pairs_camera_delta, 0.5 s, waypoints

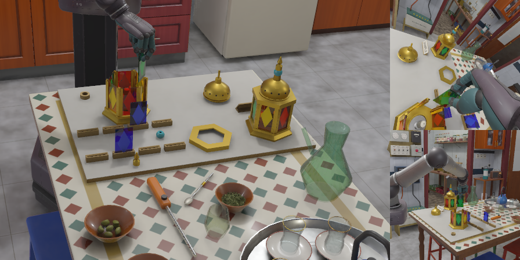R -151 -215 1771, 0 85 53, 95 17 -27, 0, tips 15 39 124, 23 52 125, 6 52 125, -10 42 56, -22 41 51. Camera 1039, 8 -83 -55

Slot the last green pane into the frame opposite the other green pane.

position x=+4 y=+6 z=+12 rotation rx=+0.3 ry=-2.0 rz=-1.2 grip=+1 thumb thumb_x=+1 thumb_y=+14 thumb_z=-5 index index_x=-1 index_y=-6 index_z=-2 middle middle_x=-1 middle_y=-6 middle_z=-3 ring ring_x=+0 ring_y=-1 ring_z=+0 little little_x=+0 little_y=+0 little_z=+0
